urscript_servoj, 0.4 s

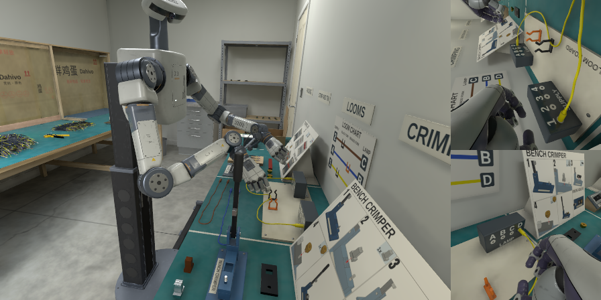R joints 12 16 -43 113 -22 -95 107, 501 -118 915, 38 23 -90, 52 -85 0, 11, tips 18 29 107, 18 65 108, 6 44 74, -10 40 66, -22 39 59. L joints 28 45 -49 97 60 -24 -76, 608 172 928, 79 2 -61, -2 100 0, 10, tips 18 -29 107, 18 -66 108, 7 -43 74, -10 -40 66, -21 -40 59. Torso joints 814. Base. Camera 476 -953 1333, -15 94 -31, 99 17 4
servoj([0.2115, 0.2849, -0.7487, 1.9684, -0.3814, -1.6628, 1.8621]) # right
rq_move(226) # right
set_thumb([0.018, 0.029, 0.107]) # right
set_index([0.018, 0.065, 0.108]) # right
set_middle([0.006, 0.044, 0.074]) # right
set_ring([-0.010, 0.040, 0.066]) # right
set_little([-0.022, 0.039, 0.059]) # right
servoj([0.4936, 0.7898, -0.8554, 1.6881, 1.0468, -0.4262, -1.3246]) # left
rq_move(228) # left
set_thumb([0.018, -0.029, 0.107]) # left
set_index([0.018, -0.066, 0.108]) # left
set_middle([0.007, -0.043, 0.074]) # left
set_ring([-0.010, -0.040, 0.066]) # left
set_little([-0.021, -0.040, 0.059]) # left
set_torso([0.814])
set_base([0.000, 0.000, 0.0000])

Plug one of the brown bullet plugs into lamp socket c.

servoj([0.1749, 0.3259, -0.8840, 2.0746, -0.3424, -1.5655, 1.7619]) # right
rq_move(225) # right
set_thumb([0.017, 0.028, 0.107]) # right
set_index([0.017, 0.065, 0.108]) # right
set_middle([0.007, 0.044, 0.073]) # right
set_ring([-0.010, 0.040, 0.065]) # right
servoj([0.4547, 0.7492, -0.7466, 1.7915, 0.8302, -0.6035, -1.0618]) # left
set_thumb([0.018, -0.028, 0.107]) # left
set_index([0.017, -0.066, 0.109]) # left
set_ring([-0.010, -0.040, 0.065]) # left
set_little([-0.021, -0.040, 0.060]) # left
set_base([0.000, 0.000, -0.0003])
